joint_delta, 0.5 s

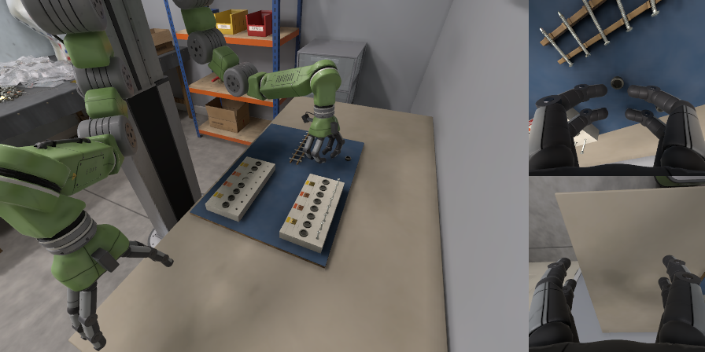R joints 48 -9 57 70 65 -144 -77, 403 -502 91, 18 0 -98, 0 100 0, 126, tips 18 -74 147, 18 74 147, -18 74 147, -18 -74 147. L joints -10 9 38 61 142 121 30, 587 95 31, 15 -8 -98, 48 87 0, 25, tips 18 21 131, 18 -20 131, -18 -20 131, -18 20 130. Torso joints 692. Base. Camera 708 -557 516, -35 67 -66, 90 44 -3

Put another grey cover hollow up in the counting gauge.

L499504479497517469518501t500500500i500500500m500500500r500500500 B500500500
